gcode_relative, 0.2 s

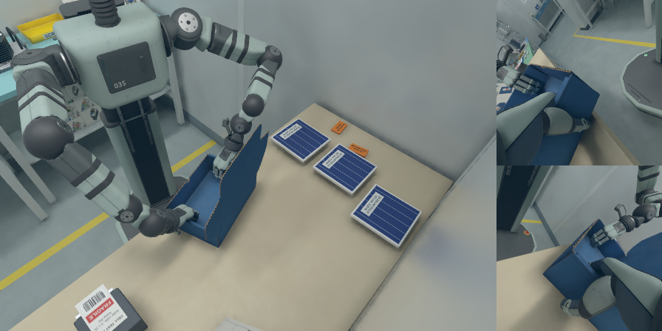R 471 -51 827, 0 3 -100, -44 90 2, 37, tips 13 15 104, 18 64 105, 3 65 106, -10 68 102. L 350 173 815, -2 16 -99, -18 97 16, 5, tips 14 -38 105, 17 -57 103, 4 -54 104, -10 -54 102. Base. Camera 991 -182 1710, -53 37 -76, 56 83 2

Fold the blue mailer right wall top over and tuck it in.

T1 G91 G1 X14.5 Y7.4 Z-0.7 A-3.5 B-1.7 C2.2 S21.5
T1 M100 (thumb) 1.4 7.5 -1.2
T1 M100 (index) -0.9 -4.5 -0.2
T1 M100 (middle) 0.0 -2.4 -0.1
T1 M100 (ring) 0.0 -1.1 0.1
T2 G91 G1 X0.0 Y0.0 Z0.0 A0.0 B0.0 C0.0 S3.9
T2 M100 (index) -0.1 -1.0 0.0
